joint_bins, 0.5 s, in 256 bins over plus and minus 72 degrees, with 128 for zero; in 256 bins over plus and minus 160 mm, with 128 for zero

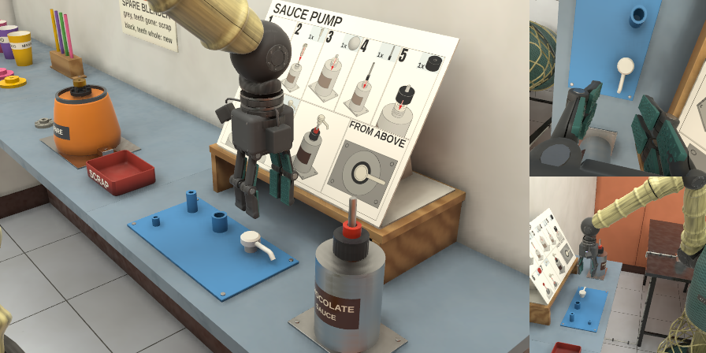R joints 152 -12 -32 116 32 -49 -91, 613 -400 131, 0 0 -100, 70 -72 0, 54. Torso joints 464. Camera -241 -538 599, 88 14 -45, 15 -99 -2

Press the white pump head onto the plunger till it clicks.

121 128 135 125 131 134 128 123 128
